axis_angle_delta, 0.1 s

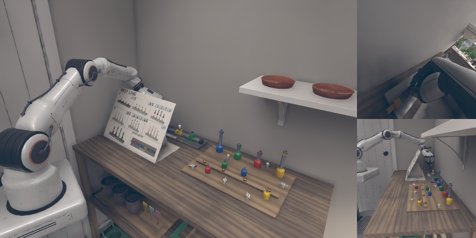R 720 379 83, 4 -3 -100, 68 -74 5, 3, tips 22 53 177, 34 77 178, 8 77 178, -15 61 80, -32 60 73. Base. Camera 110 -727 639, 52 74 -41, 82 -57 2

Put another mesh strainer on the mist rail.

position: 0.0 0.0 0.0; rotation: -0.11 0.12 0.99 0.5; gripper: 0.6; thumb: 0.0 0.0 0.0; index: 0.0 0.3 0.0; middle: 0.0 0.3 0.0; ring: 0.0 0.0 0.0; little: 0.1 0.0 0.0
base: 0.0 0.0 0.0
